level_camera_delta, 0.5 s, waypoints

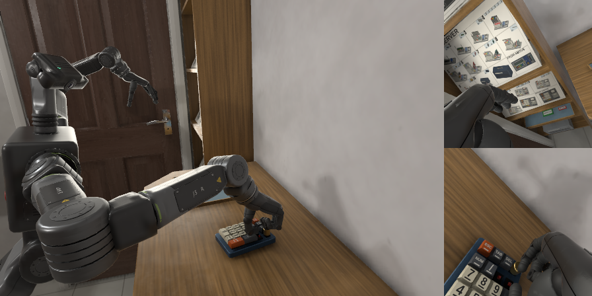R 82 420 612, -3 100 -1, 91 4 42, 7, tips 17 30 106, 18 61 105, 6 43 74, -10 40 66, -21 39 59. L -357 140 1214, 0 100 0, -87 0 -49, 96, tips 15 12 123, 21 -106 124, 4 -106 125, -13 -107 122, -28 -104 102. Base. Camera 451, -1 29 96, 100 5 0

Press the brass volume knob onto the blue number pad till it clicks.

R496517499498500503505t500500500i497511510m500500500r500500500l500500500 L501500500500500500500 B500500500
